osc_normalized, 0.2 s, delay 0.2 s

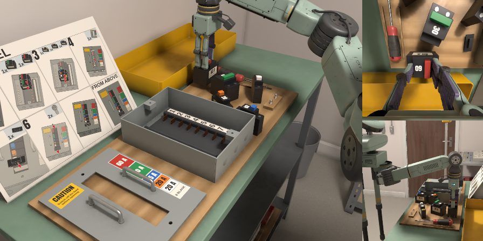R 736 -295 104, 0 0 -100, 7 100 0, 41. Base. Camera 300 608 548, 42 -71 -56, -86 -50 0

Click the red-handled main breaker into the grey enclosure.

[-0.016, 0.216, 0.121, 0.000, 0.000, 0.000, 0.47, 0.000, 0.000, 0.000]
